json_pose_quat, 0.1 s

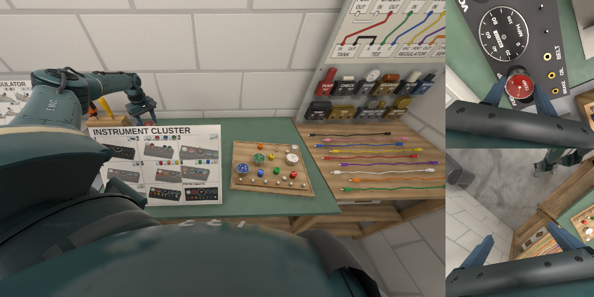R 314 -475 445, 0 0 -100, 0 100 0, 110. L 428 666 106, 0 1 -100, -99 17 0, 54. Base. Head 31 47. Camera 98 41 575, 58 35 -73, 52 -86 0
{"right": {"position": [0.314, -0.475, 0.445], "rotation": [0.001, 0.000, 1.000, -0.001], "gripper": 0.110}, "left": {"position": [0.428, 0.666, 0.106], "rotation": [0.005, -0.645, 0.764, 0.004], "gripper": 0.054}, "base": [0.000, 0.000, 0.000], "head": [0.541, 0.821]}

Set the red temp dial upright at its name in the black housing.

{"right": {"position": [0.313, -0.475, 0.445]}, "left": {"position": [0.429, 0.666, 0.106], "rotation": [0.003, -0.645, 0.764, 0.003], "gripper": 0.044}, "head": [0.540, 0.820]}
